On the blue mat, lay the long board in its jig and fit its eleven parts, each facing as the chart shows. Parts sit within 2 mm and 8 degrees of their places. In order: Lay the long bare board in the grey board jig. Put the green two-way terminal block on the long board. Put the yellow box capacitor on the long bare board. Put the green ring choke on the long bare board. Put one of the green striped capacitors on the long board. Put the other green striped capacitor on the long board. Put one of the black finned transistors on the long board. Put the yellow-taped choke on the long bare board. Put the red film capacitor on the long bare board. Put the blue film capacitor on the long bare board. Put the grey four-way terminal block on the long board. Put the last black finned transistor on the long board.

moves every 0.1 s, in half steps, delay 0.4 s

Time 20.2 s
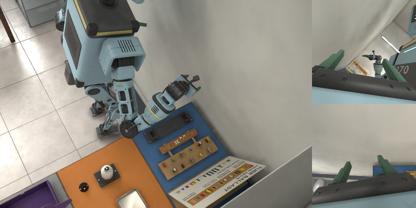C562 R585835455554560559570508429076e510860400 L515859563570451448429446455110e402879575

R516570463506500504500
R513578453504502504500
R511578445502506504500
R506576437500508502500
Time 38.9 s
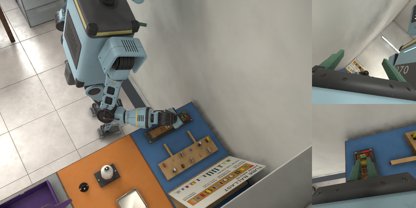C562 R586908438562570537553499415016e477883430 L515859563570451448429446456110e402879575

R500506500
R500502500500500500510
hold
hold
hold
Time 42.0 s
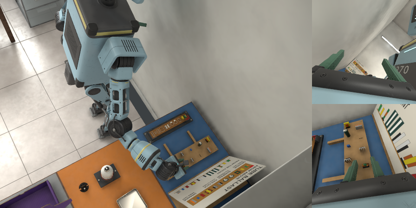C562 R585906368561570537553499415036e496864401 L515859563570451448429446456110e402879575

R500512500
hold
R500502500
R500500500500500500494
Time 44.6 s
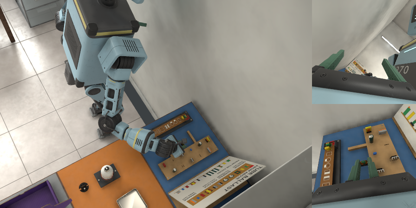C562 R584903398562570536552498415020e482874412 L515859563570451448429446455110e402879575

R494502593e487520541
R496514564
R498524536
R499518514
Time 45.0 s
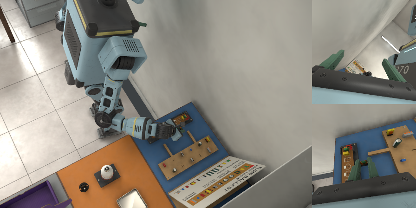C562 R583903421562570537552499415020e476879422 L515859563570451448429446456110e402879575

R500508504
hold
hold
R500500498
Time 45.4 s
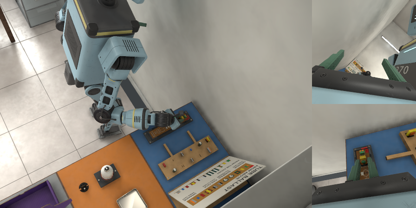C562 R582906435562570537552499415020e474882429 L515859563570451448429446456110e402879575

R500502498
R498504498
R498506498
R500506500
R500506500
R500504500
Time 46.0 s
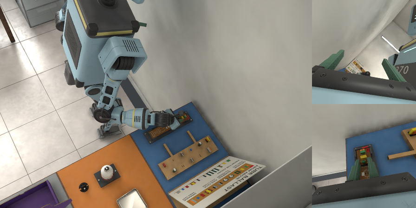C562 R582907436562570537553499415020e473882429 L515859563570451448429446455110e402879575

hold
hold
R500504500
R500506500
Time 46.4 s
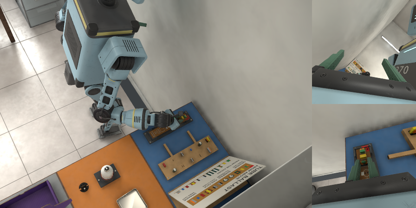C562 R582908435562570537553499415020e473882429 L515859563570451448429446455110e402879575

hold
R500502500500500500510
hold
hold
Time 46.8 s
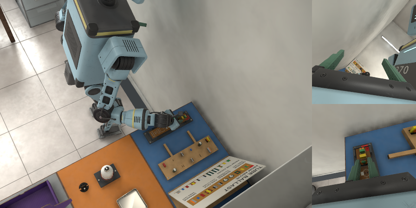C562 R582909435561570537553499415020e473882430 L515859563570451448429446455110e402879575

hold
R500496500
R500480500
R500458496
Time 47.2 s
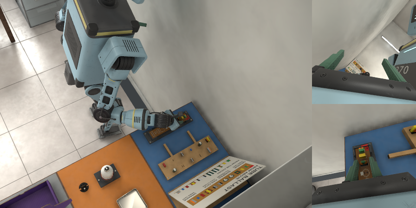C562 R582909435562570537553499415030e473882430 L515859563570451448429446456110e402879575

R497434484500500498500
R496420466500500498503e510484465
R494434436e507480459
R492460410502500498500e503476458
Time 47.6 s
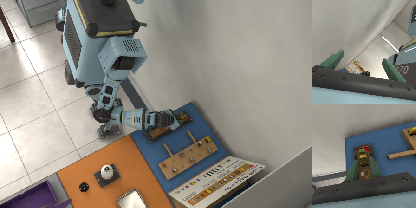C562 R582906435562570537553499415030e473882429 L515859563570451448429446455110e402879575

R490490396e498478464
R487508393502500498500e500480470
R487514395502500496500e504482474
R489516392502500496500e510482471
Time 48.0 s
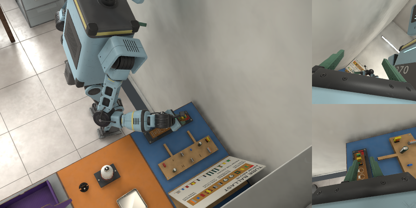C562 R581892425562569537552498415033e475879422 L515859563570451448429446456110e402879575

R489518392e516480469
R487518395502500498500e522478469
R487516395502500496500e526476466
R487518393e532474464
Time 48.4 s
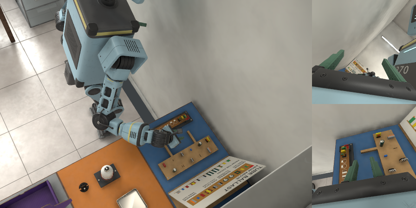C562 R578893402564567538553499415033e475874415 L515859563570451448429446455110e402879575

R490516396500500498500
R490516404
R494524432500502498500
R496530464
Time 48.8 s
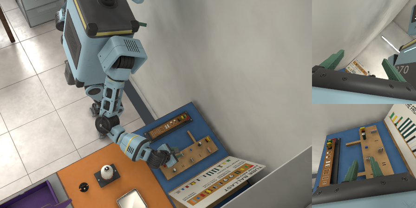C562 R575897379565565540553499415033e479869408 L515859563570451448429446456110e402879575

R499522488
hold
hold
hold
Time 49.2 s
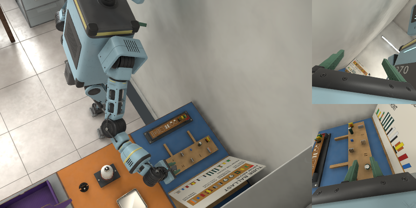C562 R573901361566563540553499415033e488863400 L515859563570451448429446455110e402879575

R498512498
R498524498
R500526500
R502524500
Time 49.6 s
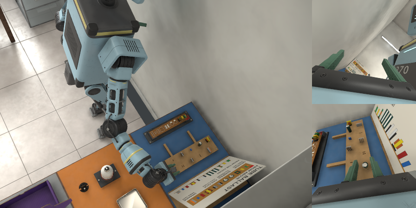C562 R573903361566563540553498415033e489863400 L515859563570451448429446455110e402879575

R500520500
R500512500
hold
hold
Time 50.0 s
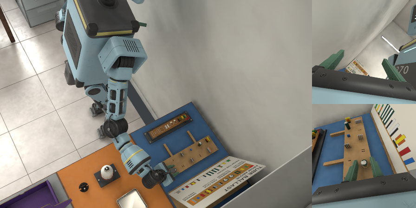C562 R572908360566563540553498415033e490863400 L515859563570451448429446455110e402879575

R500500500502500500493
hold
R500502500
hold
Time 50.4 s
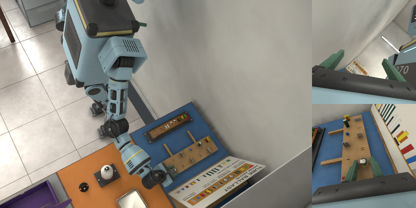C562 R572910360566563540553498415033e491863400 L515859563570451448429446455110e402879575

hold
R500500500500500500473
hold
hold
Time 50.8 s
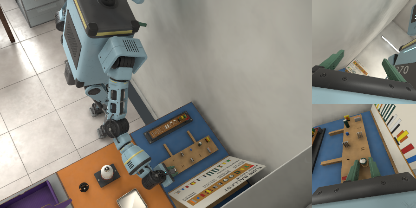C562 R572910360566563540553499415026e491863400 L515859563570451448429446455110e402879575

hold
R500496500
R500480502
R501466512
R501472546e465522524
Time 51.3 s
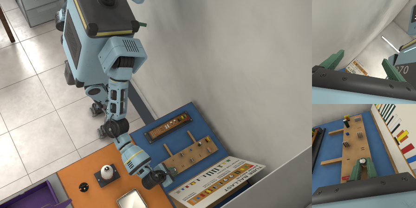C562 R572910360566563540553499415016e492863400 L515859563570451448429446456110e402879575

R503484582500500500500e453540543
R504490602e449542551
R505494608e453536551
R505494608e459532551
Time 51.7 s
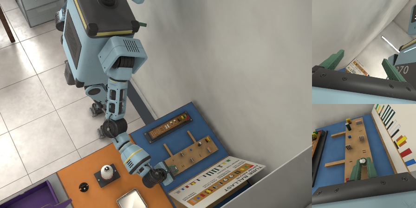C562 R573905362566563540553499415016e489863400 L515859563570451448429446455110e402879575

R505496608e463528548
R505496608e469526548
R505494606e473524548
R505494606e477522548
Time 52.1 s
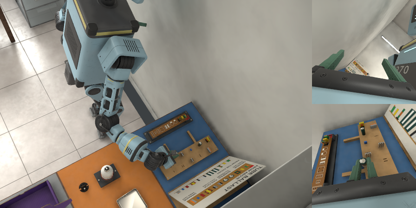C562 R574904384566563540552499415016e479872410 L515859563570451448429446455110e402879575

R505494606e481520545
R504494604e485518545
R504498596e489516545
R502510568e492512537
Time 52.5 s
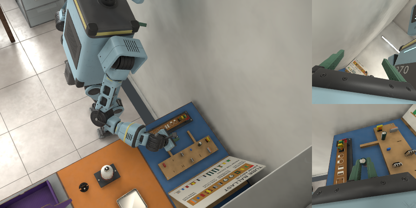C562 R575903408567563540552499415016e472877421 L515859563570451448429446456110e402879575

R502522538
R501518516
hold
hold
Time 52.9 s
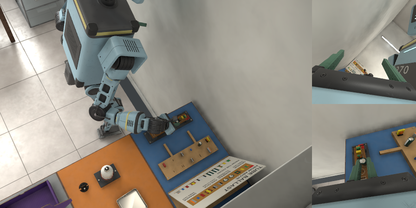C562 R576902429567563540552499415016e468881431 L515859563570451448429446455110e402879575

hold
R498502498
R498506498
R500506498
R500506500
R500506500
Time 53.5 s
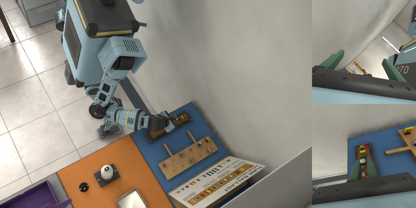C562 R576905432566563540552499415016e468883435 L515859563570451448429446456110e402879575

R500506500
R500506500
hold
hold
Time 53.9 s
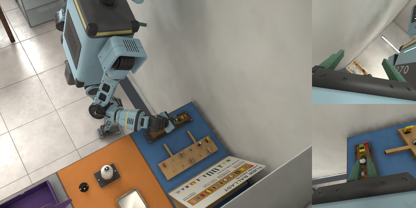C562 R576906432567563540553499415016e467882435 L515859563570451448429446455110e402879575

R500502500
R500500500
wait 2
R500502500
hold
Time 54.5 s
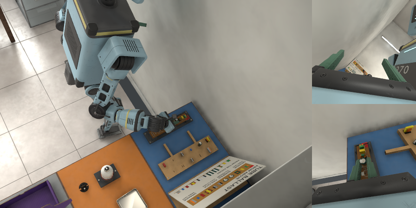C562 R576906432567563540552499415016e467883435 L515859563570451448429446456110e402879575

R500504500
hold
R498504500
hold
R500504500
R502504500
R500506500
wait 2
R500502500
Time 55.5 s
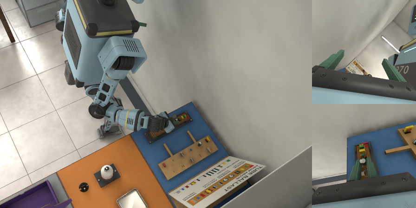C562 R576906432567563540552499415016e467882435 L515859563570451448429446456110e402879575

R500500500
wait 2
R500502500
hold
R500504502
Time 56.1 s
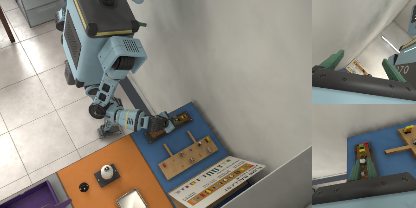C562 R576906432567563540552499415016e467882435 L515859563570451448429446456110e402879575

hold
R498504500
hold
R500500498
R502500498
hold
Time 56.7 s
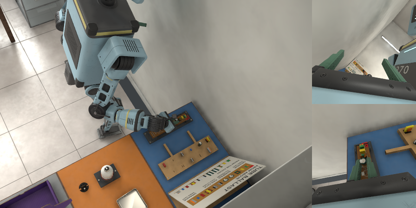C562 R576907432566563540552499415016e467882435 L515859563570451448429446456110e402879575

R500500498
hold
R500502500
hold
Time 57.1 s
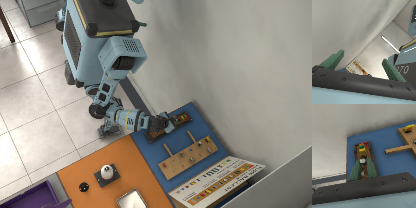C562 R576907432566563540553499415016e467882435 L515859563570451448429446455110e402879575

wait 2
R500502500
R500506500
hold
R500502500500500500511
hold
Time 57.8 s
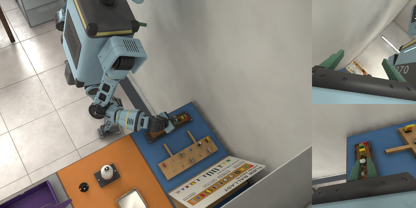C562 R576907432566563540552499415016e467882435 L515859563570451448429446456110e402879575

hold
hold
R500496500
R500480500
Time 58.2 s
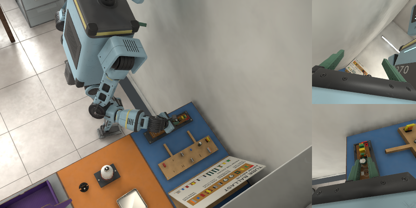C562 R576908432566563540552499415026e467882435 L515859563570451448429446456110e402879575

R502458498
R507432492e516496475
R519414483500500498506e532494462
R536414468e551490447
R551428451e568484440
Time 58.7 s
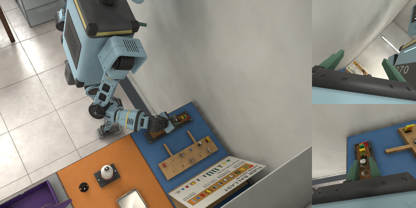C562 R576906432567563540552499415027e467882435 L515859563570451448429446455110e402879575

R566452438502498500500e578480441
R576472431e581478447
R578490427500500498500e577478457
R576502427500502498500e572478465
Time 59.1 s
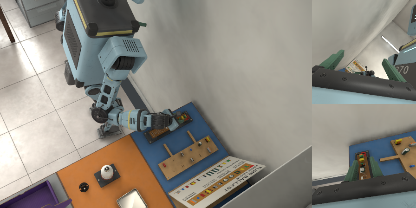C562 R580889428567562540552498415033e474881426 L515859563570451448429446456110e402879575

R566520436e563480476
R555536446
R538546464500500498500
R525552476
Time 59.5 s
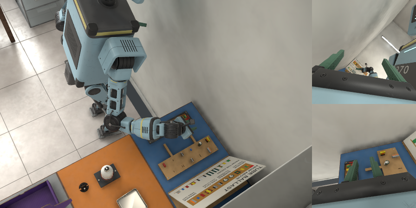C562 R596882413567562541553499415033e491876414 L515859563570451448429446456110e402879575

R515558487
R509556491
R504552496500502498500
R502544500
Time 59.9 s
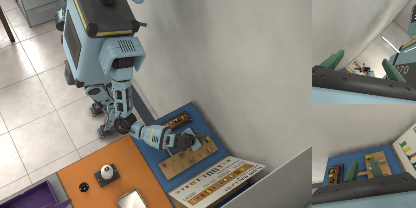C562 R608888401567561542553499415033e502872410 L515859563570451448429446455110e402879575

R500526500e505508512
hold
hold
hold
